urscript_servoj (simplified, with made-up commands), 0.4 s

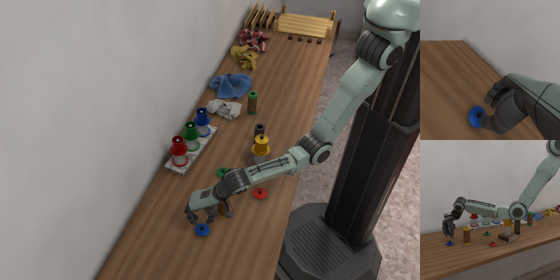R joints 1 24 77 -25 -73 42, 727 -76 924, 0 -1 -100, 75 -66 1, 30, tips 19 32 149, 31 81 150, 8 81 150, -13 48 79. Torso joints 765. Base. Camera 1110 680 2180, -35 -62 -70, -86 52 -3
servoj([0.0124, 0.4158, 1.3516, -0.4324, -1.2710, 0.7322])
rq_move(189)
set_thumb([0.019, 0.032, 0.149])
set_index([0.031, 0.081, 0.150])
set_middle([0.008, 0.081, 0.150])
set_ring([-0.013, 0.048, 0.079])
set_torso([0.765])
set_base([0.000, 0.000, 0.0000])

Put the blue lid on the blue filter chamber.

servoj([0.0154, 0.4180, 1.3248, -0.4240, -1.2525, 0.7399])
